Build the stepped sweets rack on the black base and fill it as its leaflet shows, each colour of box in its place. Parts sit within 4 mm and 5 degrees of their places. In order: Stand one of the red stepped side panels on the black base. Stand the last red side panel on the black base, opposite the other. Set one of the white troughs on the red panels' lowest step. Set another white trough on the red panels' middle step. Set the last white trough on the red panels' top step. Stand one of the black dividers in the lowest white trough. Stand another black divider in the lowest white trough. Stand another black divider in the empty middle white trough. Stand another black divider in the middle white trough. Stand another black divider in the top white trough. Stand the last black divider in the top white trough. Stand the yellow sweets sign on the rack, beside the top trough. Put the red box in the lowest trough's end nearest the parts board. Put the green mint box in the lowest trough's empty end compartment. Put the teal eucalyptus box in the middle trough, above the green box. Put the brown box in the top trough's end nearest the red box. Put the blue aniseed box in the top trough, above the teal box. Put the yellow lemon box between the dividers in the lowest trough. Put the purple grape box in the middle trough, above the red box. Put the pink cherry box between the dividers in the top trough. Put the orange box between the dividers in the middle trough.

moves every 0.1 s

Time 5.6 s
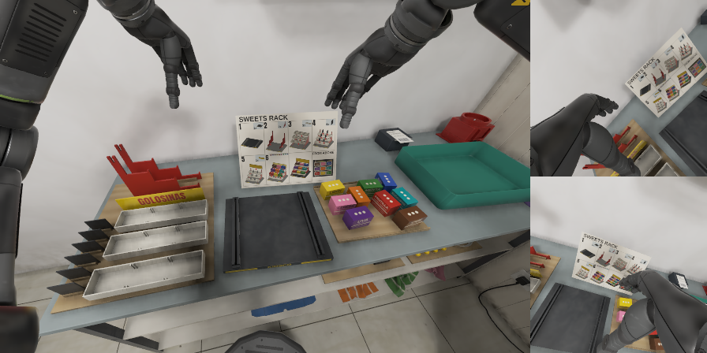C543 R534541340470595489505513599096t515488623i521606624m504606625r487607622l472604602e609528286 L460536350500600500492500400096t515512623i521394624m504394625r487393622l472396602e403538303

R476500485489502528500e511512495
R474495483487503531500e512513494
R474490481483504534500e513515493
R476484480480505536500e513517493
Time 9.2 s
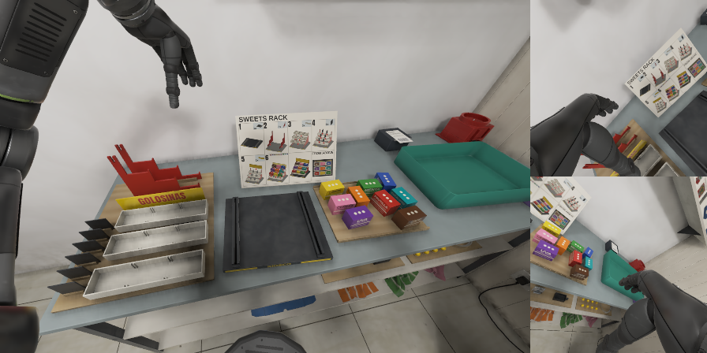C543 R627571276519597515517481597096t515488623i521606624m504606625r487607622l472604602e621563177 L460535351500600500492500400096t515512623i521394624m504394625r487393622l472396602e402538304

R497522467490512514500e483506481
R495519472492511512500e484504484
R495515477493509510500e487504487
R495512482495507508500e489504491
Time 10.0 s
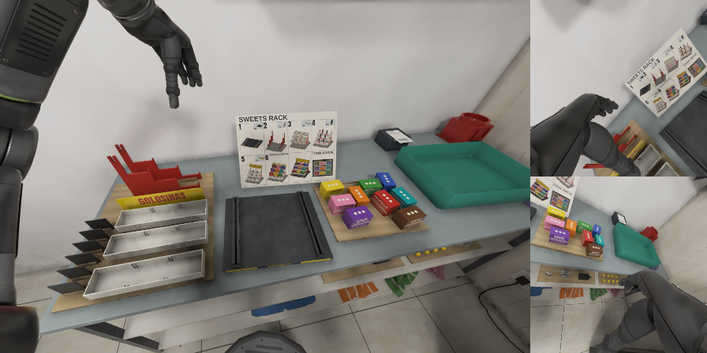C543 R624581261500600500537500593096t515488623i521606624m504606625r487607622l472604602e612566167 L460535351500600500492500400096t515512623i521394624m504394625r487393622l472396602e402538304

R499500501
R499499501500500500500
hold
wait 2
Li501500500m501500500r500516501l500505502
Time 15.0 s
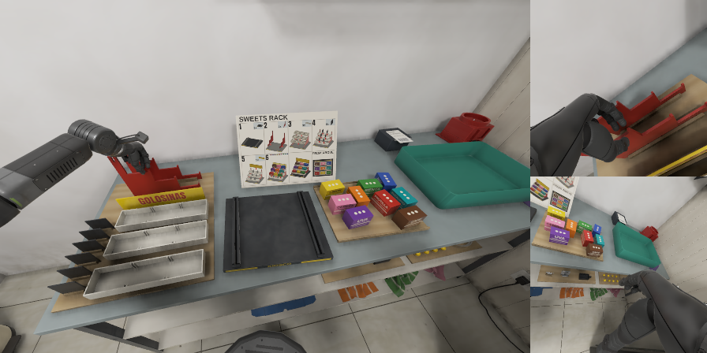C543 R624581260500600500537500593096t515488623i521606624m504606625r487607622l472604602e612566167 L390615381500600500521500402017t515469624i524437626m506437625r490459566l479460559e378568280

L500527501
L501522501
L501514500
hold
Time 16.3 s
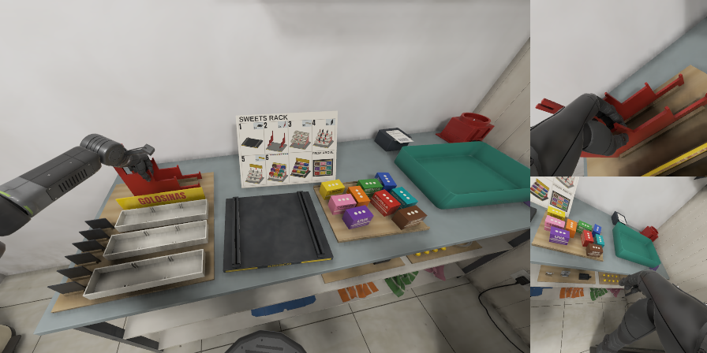C543 R624581260500600500537500593096t515488623i521606624m504606625r487607622l472604602e612566167 L390625381500600500521500402001t516462625i522447623m504447622r490459566l479460559e379571280

Li498511495m500510494
hold
hold
hold
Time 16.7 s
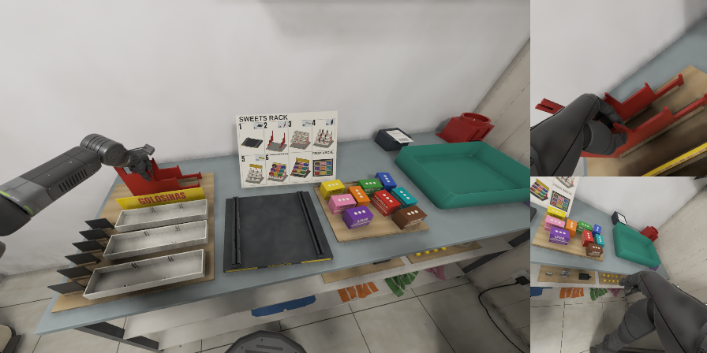C543 R624581260500600500537500593096t515488623i521606624m504606625r487607622l472604602e612566167 L390625381500600499521499402000t515461625i520446623m502446622r490459566l479460559e379571280

hold
L499499501
hold
hold
hold
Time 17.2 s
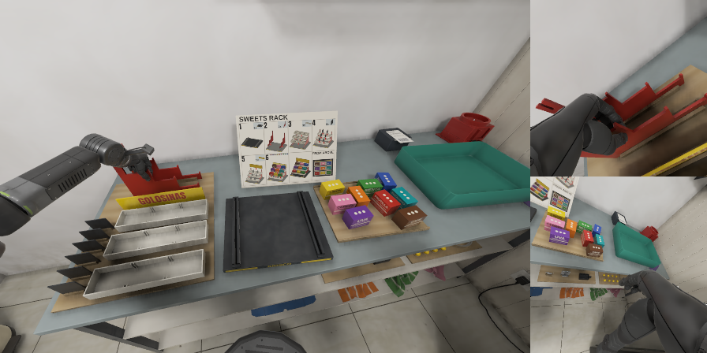C543 R624581260500600500537500593096t515488623i521606624m504606625r487607622l472604602e612566167 L389624381500600499521499402000t515461625i520446623m502446622r490459566l479460559e379571280

L500499501500505500500
L500497501500509500500
L500489501500507500500e498493498
L501481501e498490500
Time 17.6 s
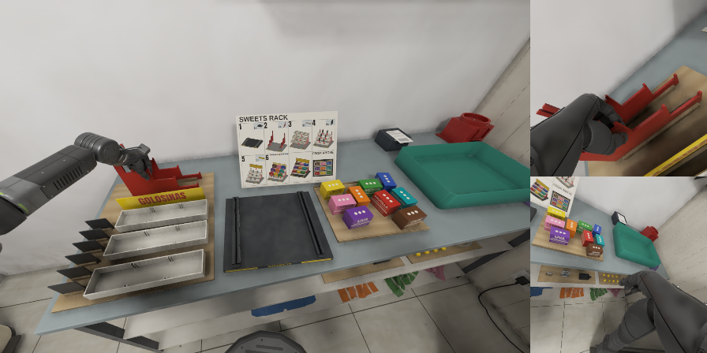C543 R624581261500600500537500593096t515488623i521606624m504606625r487607622l472604602e612566167 L389622381500600499513499401000t516461624i520445623m502446622r490459566l479460559e379570280

L501475501
L501476501
L500483501
hold
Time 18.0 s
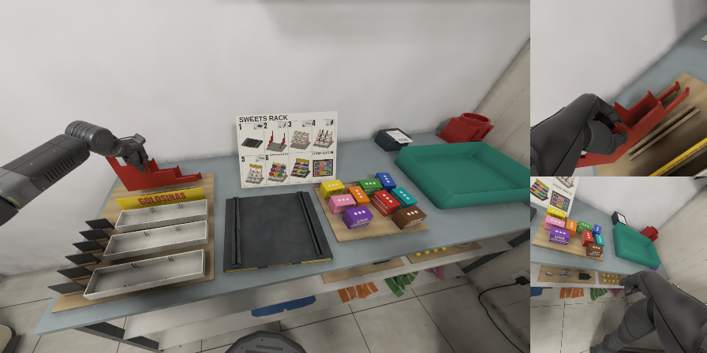C543 R624581261500600500537500593096t515488623i521606624m504606625r487607622l472604602e612566167 L389615381500600499513499401000t517461625i520445624m502448621r490459566l479460559e378567280

hold
hold
L501488498
L502475494
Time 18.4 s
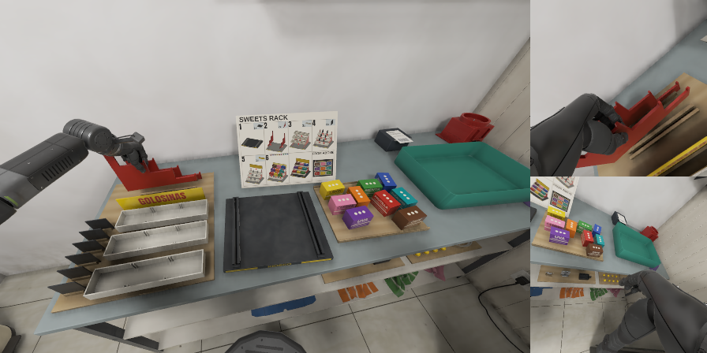C543 R624581260500600500537500593096t515488623i521606624m504606625r487607622l472604602e612566167 L390612380500600499513499401000t516461625i520445624m502448621r490459566l479460559e378566280

L505459491
L512453488500501500500
L525456487500505500500
L539467487499510500500
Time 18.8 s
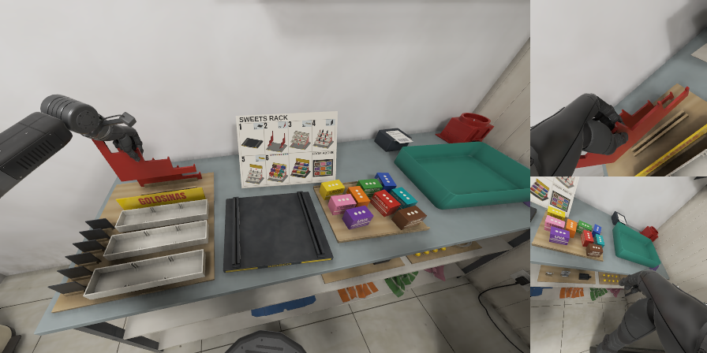C543 R624581261500600500537500593096t515488623i521606624m504606625r487607622l472604602e612566168 L396596375500600500509500400000t517461625i520445624m502448621r490459566l479460559e376562277

L549484490498515500500
L555495493497519499500e506498510
L557505495497520499500
L557507495498520499500
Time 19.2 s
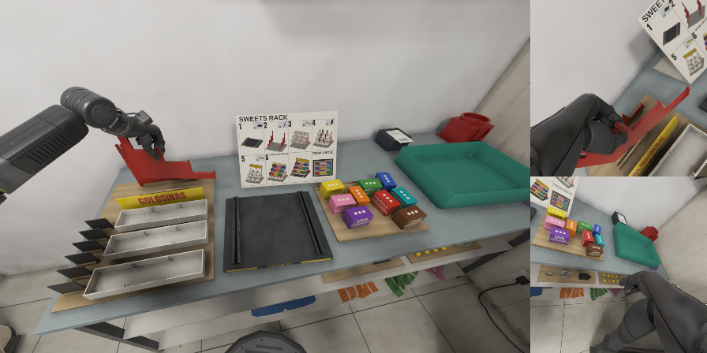C543 R624581261500600500537500593096t515488623i521606624m504606625r487607622l472604602e612565167 L417594372500600497484497401000t517461625i520445624m503448621r490459566l479460559e378561281

L557508495498520499500
L556508495498520499500
L556508495498520499500
L556508495498520499500
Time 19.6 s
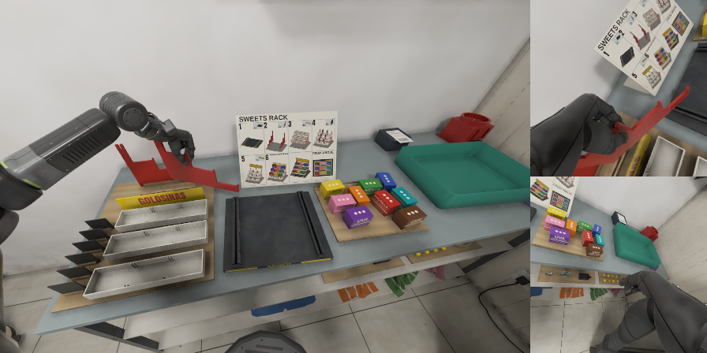C543 R624581260500600500537500593096t515488623i521606624m504606625r487607622l472604602e612566167 L439597370500600495458495409000t517461625i520445624m502448621r490459566l479460559e383564288

L555508495498520499500e521504522
L556508495498520500500e524503523
L556507495498519500500
L556508495497519499500
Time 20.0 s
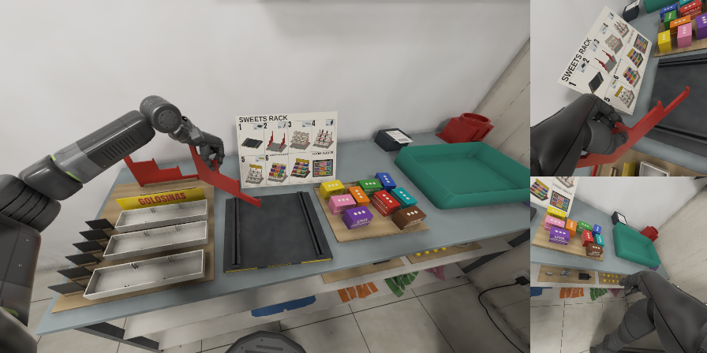C543 R624581261500600500537500593096t515488623i521606624m504606625r487607622l472604602e612566167 L462601368498600492435493424000t517461625i520445624m503448621r490459566l479460559e393566297

L555508495498519499500
L556508495498520499500
L556508495498520499500
L555508495498520499500e540503521
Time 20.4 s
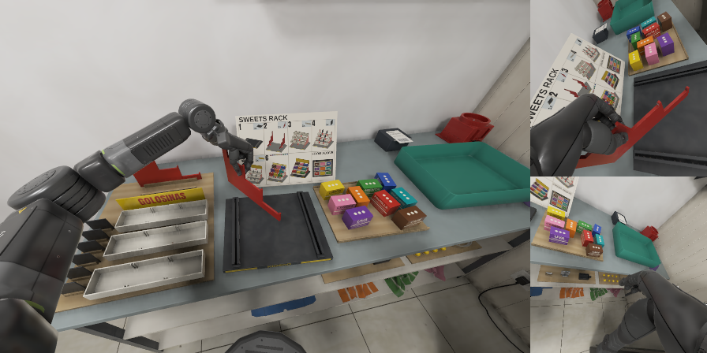C543 R624581261500600500537500593096t515488623i521606624m504606625r487607622l472604602e612566167 L484604366497599489417491445000t517461625i520445624m503448621r490459566l479460559e406569307

L555508494498520499500
L555507494498519499500
L556507494498519499500
L555507495499519499500
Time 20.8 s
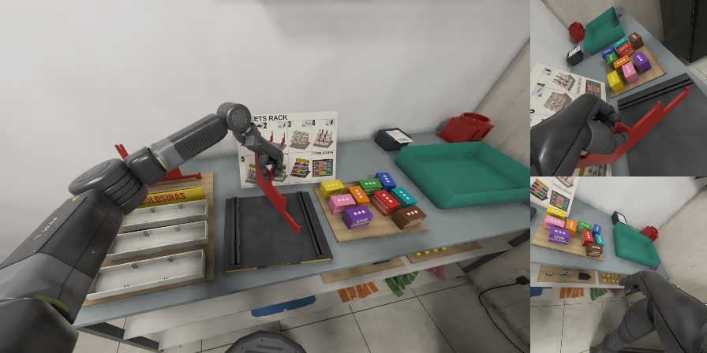C543 R624581260500600500537500593096t515488623i521606624m504606625r487607622l472604602e611566167 L506607363494599487405491469000t517461625i520445624m503448621r490459566l479460559e425570314

L555507495498520499500
L554507495498520499500
L554507494498519499500
L552508494499518499500e566487498
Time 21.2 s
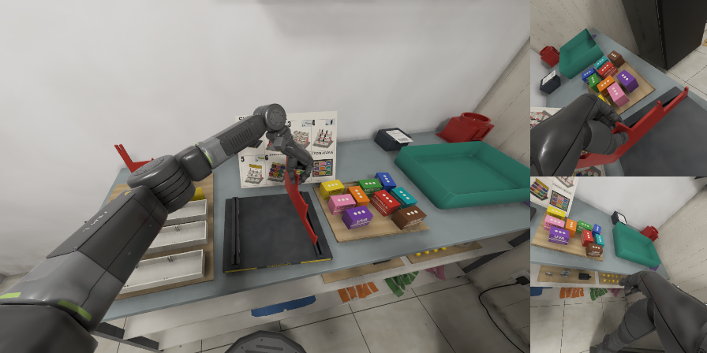C543 R624581260500600500537500593096t515488623i521606624m504606625r487607622l472604602e611566167 L527610361492599486400491496000t517461625i520445624m503448621r490459566l479460559e449570317

L541511495499514499500e555486495
L526513497500509499500e539490495
L510510499
hold
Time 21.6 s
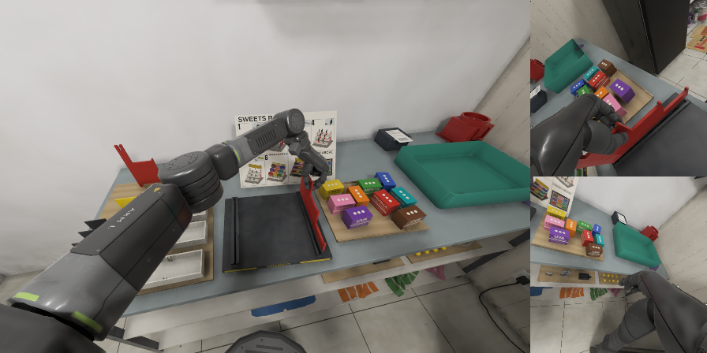C543 R623581260500600500537500593096t515488623i521606624m504606625r487607622l472604602e611566167 L537615360491599487401492507000t517461625i520445624m503448621r490459566l479460559e465566315

L498500501500500500500
L499499501
hold
hold
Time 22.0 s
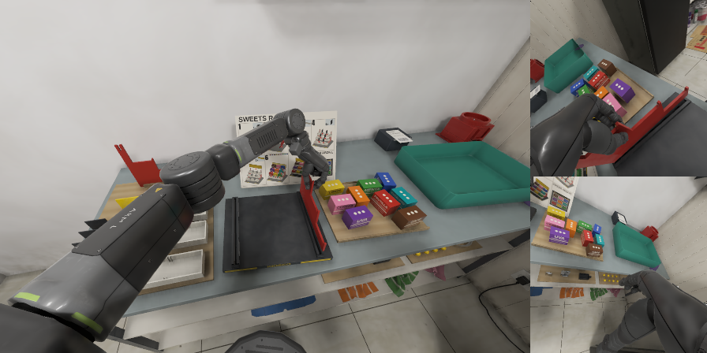C543 R624581260500600500537500593096t515488623i521606624m504606625r487607622l472604602e611565167 L537615360491599487401492507000t517461625i520445624m503448621r490459566l479460559e466566315

L499500501500501500500
L499501501
L500504501500501501500e507497497
L500508501e507498498
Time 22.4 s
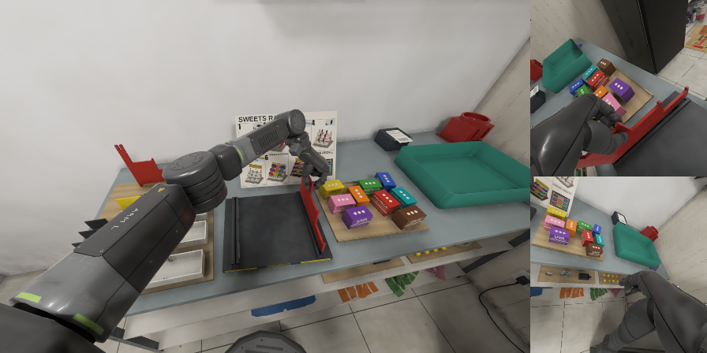C543 R624581260500600500537500593096t515488623i521606624m504606625r487607622l472604602e611566167 L537616361490599487401491509000t517461625i520445624m503448621r490459566l479460559e467566315

L500509500e505500499
L499509501e503503498
L498506502e505502498
L498504504
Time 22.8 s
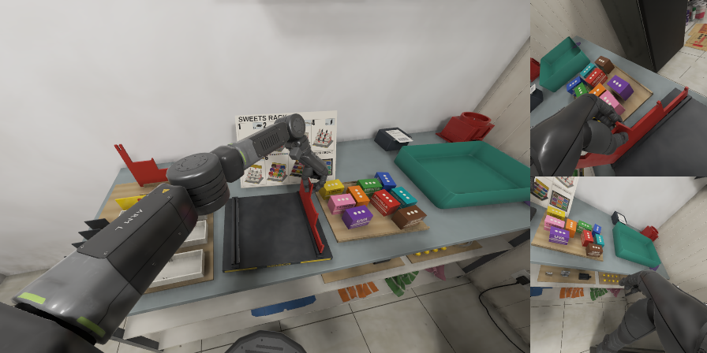C543 R624581260500600500537500593096t515488623i521606624m504606625r487607622l472604602e611566167 L537619361490599487401491509000t517461625i520445624m503448621r490459566l479460559e469566314

L499503502502500500500
L500504498504500500500
L499504496504500500500
L499504495503500500500
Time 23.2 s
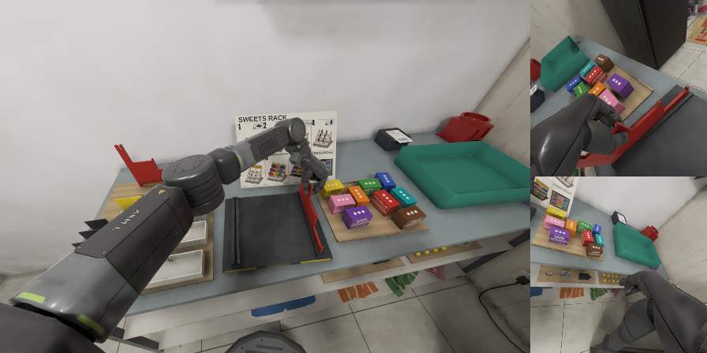C543 R624581261500600500537500593096t515488623i521606624m504606625r487607622l472604602e611566167 L537621361489599491401490508000t517461625i520445624m503448621r490459566l479460559e466567315

hold
hold
hold
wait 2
L499499499
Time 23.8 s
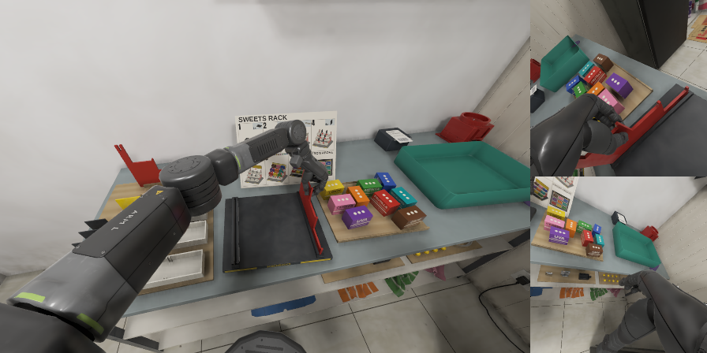C543 R624581261500600500537500593096t515488623i521606624m504606625r487607622l472604602e611566167 L537622360489599492401490508000t517461625i520445624m503448621r490459566l479460559e464568315

L498499498
L498499499
hold
hold
Lt499493497i500497500m499492502
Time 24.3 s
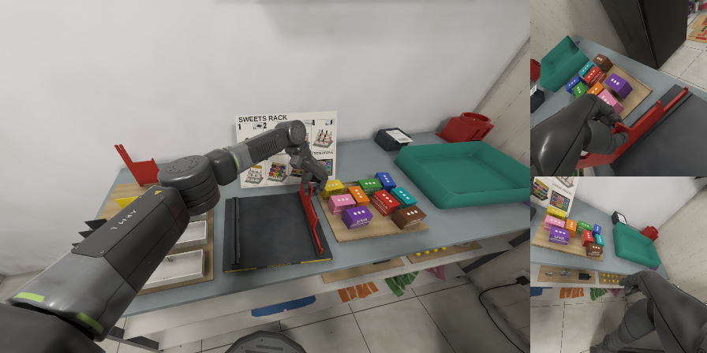C543 R624581260500600500537500593096t515488623i521606624m504606625r487607622l472604602e611566167 L537622360489599492401490508000t517461625i520445624m503448621r490459566l479460559e464568315

Lt498511499i499494500m499493500
Lt499509498i498494499m500493499
Lt500511499i498494500m499493500
Lt498508500i500494500m500494502
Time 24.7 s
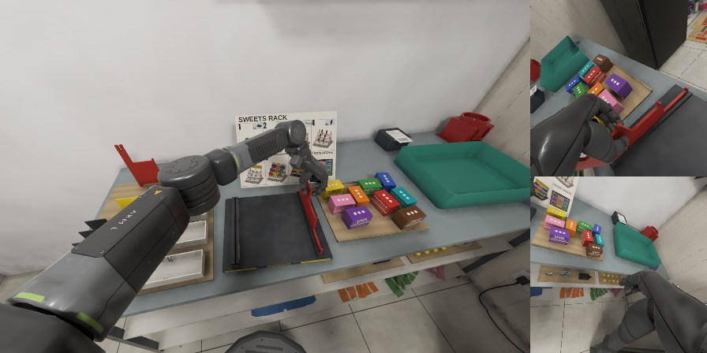C543 R624581261500600500537500593096t515488623i521606624m504606625r487607622l472604602e611566167 L537622360489599492401490508016t515469623i518438623m502439621r490459566l479460559e464568315

Lt498503501i502498501m501497503
Lt498500501i503501501
Lt499498501i502503501m502501502
Li501501501
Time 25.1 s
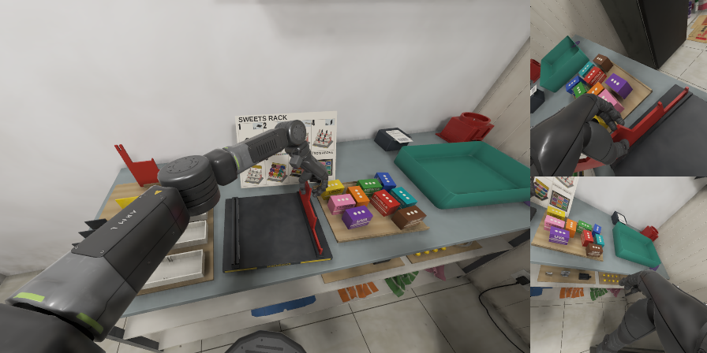C543 R624581261500600500537500593096t515488623i521606624m504606625r487607622l472604602e611566167 L537622360489599492401490508021t513472624i521436624m503436624r490459566l479460559e464568315

hold
hold
hold
hold
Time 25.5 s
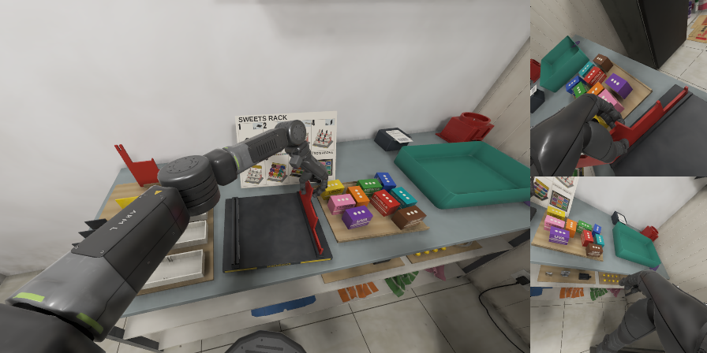C543 R624581261500600500537500593096t515488623i521606624m504606625r487607622l472604602e611566167 L537622360489599492401490508020t513471624i521436625m504437625r490459566l479460559e464568315

hold
hold
L499488500t502499500i503499500m502499500
L499474500t502493498i502502499m502502499r500500499
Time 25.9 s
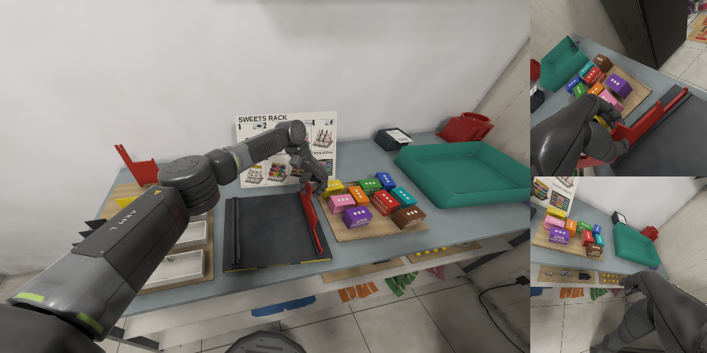C543 R624581260500600500537500593096t515488623i521606624m504606625r487607622l472604602e611566167 L537621360489599492401490508020t514471624i522436625m504437625r490459566l479460559e463568316

L499457500t501499500i502501500m502500500r500501500e496473504
L497448501t501494499i500502500m501502500r500500499e495464503
L487448504500498500500t501488497i499505499m500505498r500500497l500500498e488470504
L474457507500496500500t500502501i500500501m500499501r500500501l500501501
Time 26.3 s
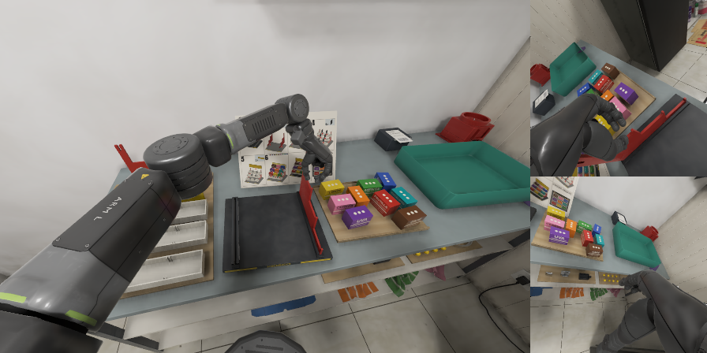C543 R624581260500600500537500593096t515488623i521606624m504606625r487607622l472604602e611566167 L536602360489599492401490507010t515463623i523439625m506439624r490460565l479460559e460556317

L458474511501490500500i501498501
L449488514501484500500i501497501
L443499515501480500500m500499500
L444503515501480500500e443500495
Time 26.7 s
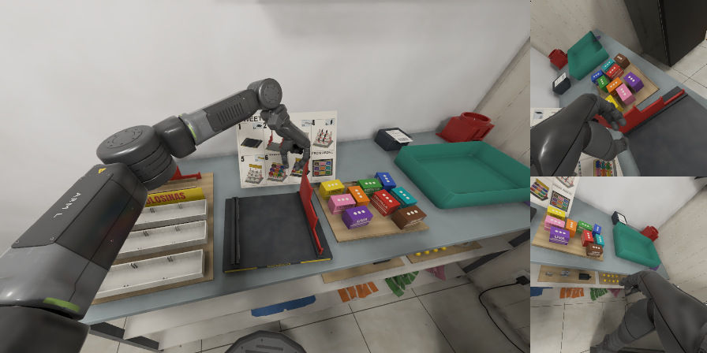C543 R624581260500600500537500593096t515488623i521606624m504606625r487607622l472604602e611566167 L518596365491599492401490488017t515469625i524437626m506437625r490460566l479461560e440555318

L445504514502480500500e447499493
L445504514502480500500e450498490
L445504514501481500500
L444504515501481500500
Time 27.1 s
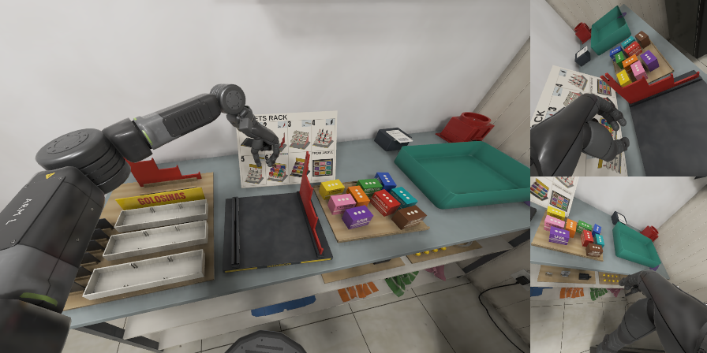C543 R624581260500600500537500593096t515488623i521606624m504606625r487607622l472604602e611566167 L496597370493599492408490462018t515469625i524437626m506437625r490460566l479461560e420554314

L444504515501480500500
L444504515502480500500
L445504515502481500500e466498482
L444504515502481500500e470497484
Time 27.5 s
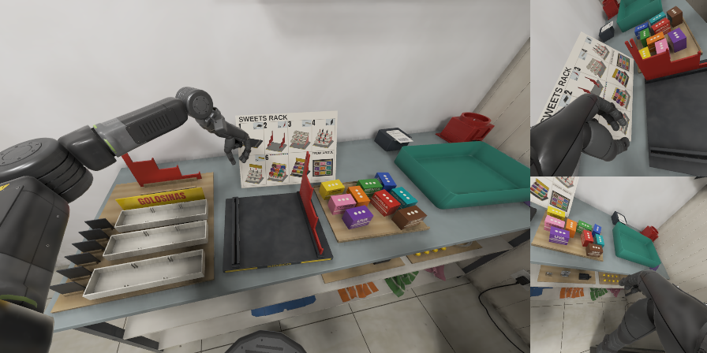C543 R624581260500600500537500593096t515488623i521606624m504606625r487607622l472604602e612566167 L475599376495600493422492438018t515469625i524437626m506437625r490460566l479461560e406555308

L444504515501480500500e473498484
L444505515501480500500e475501483
L445503515502480500500e478500484
L444504515502480500500e479500483
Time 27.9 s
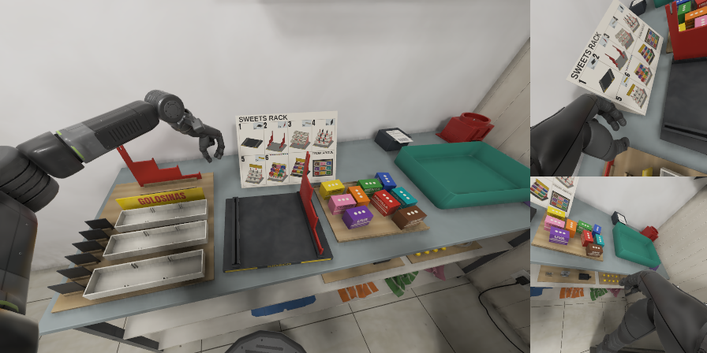C543 R624581261500600500537500593096t515488623i521606624m504606625r487607622l472604602e612566167 L453601381497600494441494419018t515469625i524437626m506437625r490460566l479461560e396555301

L444506515501480500500e483500486
L444505515502480500500
L446504515502480501500
L444504515502480501500
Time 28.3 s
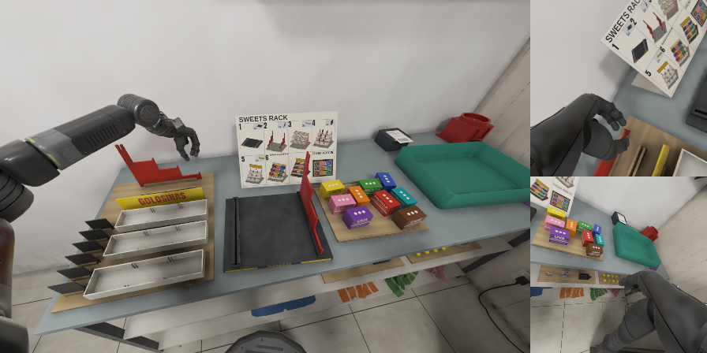C543 R624581261500600500537500593096t515488623i521606624m504606625r487607622l472604602e612566167 L431603386499600496466496406018t515469625i524437626m506437625r490460566l479461560e390555296

L445504515501481500500
L445505515501481500500
L445504515502480500500e497499498
L445504515502480501500e499498499
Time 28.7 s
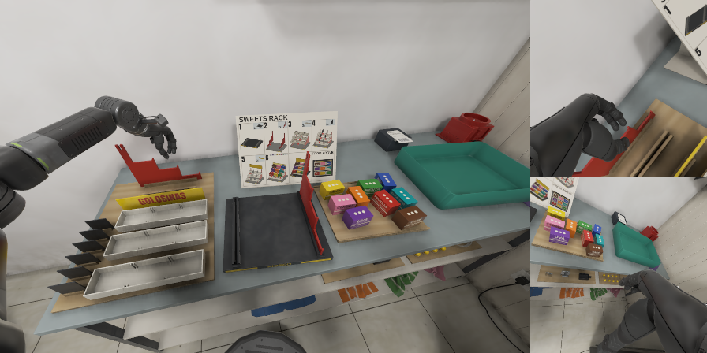C543 R624581261500600500537500593096t515488623i521606624m504606625r487607622l472604602e612566167 L409605392500600497492497400018t515469625i524437626m506437625r490460566l479461560e388556294

L446503515502480501500e502499501
L449506514502481501500e505502506
L459509511502485501500
L473513508501491500500
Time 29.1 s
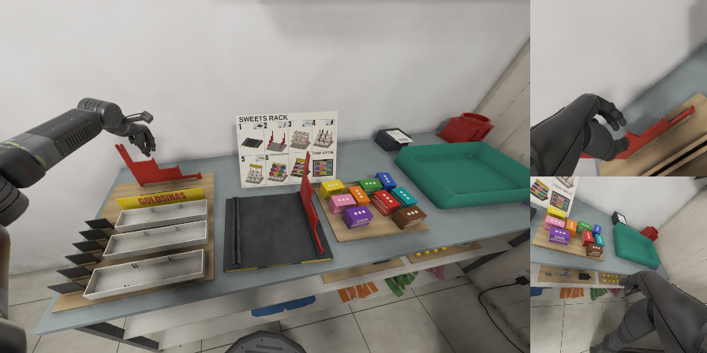C543 R624581260500600500537500593096t515488623i521606624m504606625r487607622l472604602e612566167 L389607397500600500517500401018t515469625i524437626m506437625r490460566l479461560e389556295

L488510504500496500500
hold
L500500501
hold
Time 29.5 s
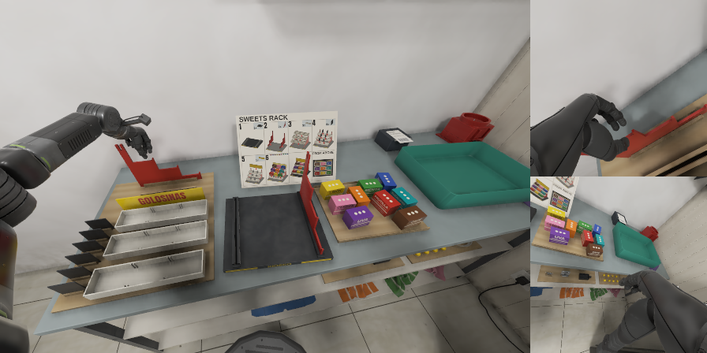C543 R624581260500600500537500593096t515488623i521606624m504606625r487607622l472604602e612566167 L386609398500600500520500402018t515469625i524437626m506437625r490460566l479461560e390557296

hold
L501507501
L500514502
L500520502
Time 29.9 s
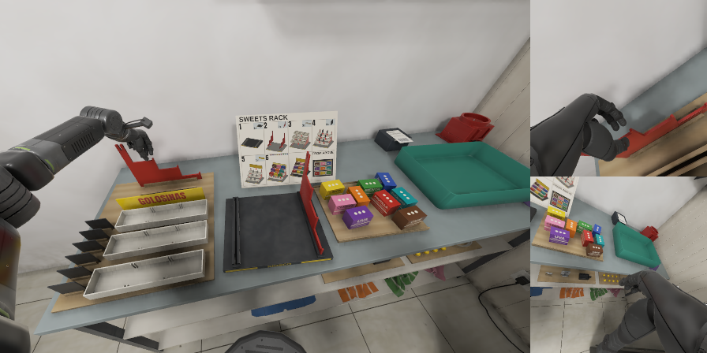C543 R624581260500600500537500593096t515488623i521606624m504606625r487607622l472604602e612566167 L386613398500600500520500402018t515469625i524437626m506437625r490460566l479461560e390559296

L500520502501500500500
L501521501
L501520500
L500519500
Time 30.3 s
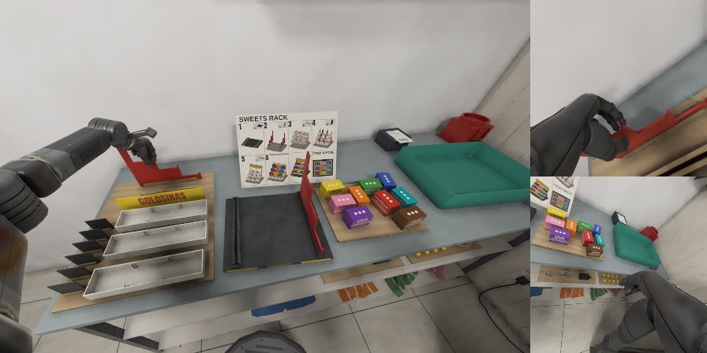C543 R624581260500600500537500593096t515488623i521606624m504606625r487607622l472604602e612566167 L386621398500600500520500402018t515469625i524437626m506437625r490460566l479461560e391562296

L500516501
L500511501
hold
hold
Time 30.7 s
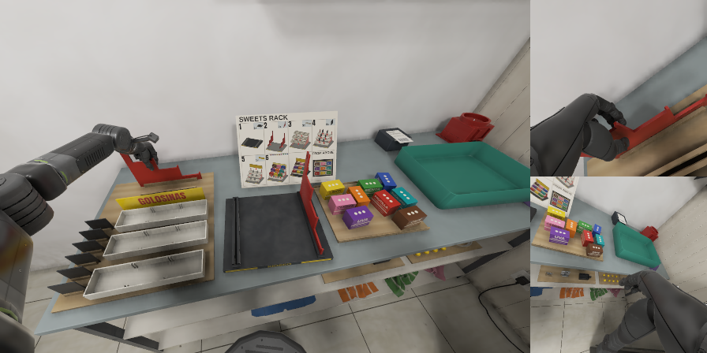C543 R624581260500600500537500593096t515488623i521606624m504606625r487607622l472604602e612566167 L386625398500600501520501402018t515469625i524437626m506437625r490460566l479461560e392565297

hold
hold
hold
L501500501
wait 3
Lt501492500i497506500m498507500
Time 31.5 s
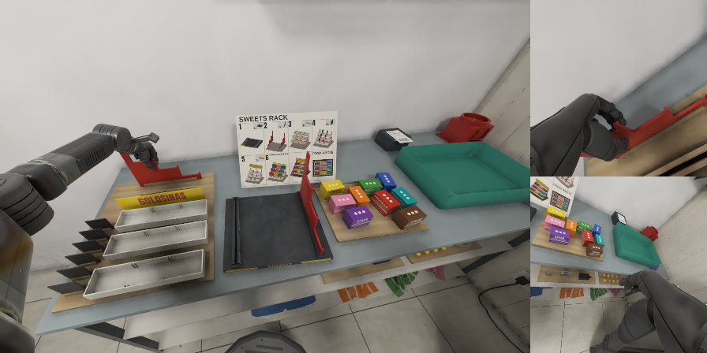C543 R624581260500600500537500593096t515488623i521606624m504606625r487607622l472604602e612566167 L386625398500600501520501402017t515469625i524437626m506437625r490460566l479461560e392565297

Lt502484497i497512496m498512495
Lt502485497i498513495m499512494
Lt502489497i499512495m500512493
Lt503482494i499513494m501512493
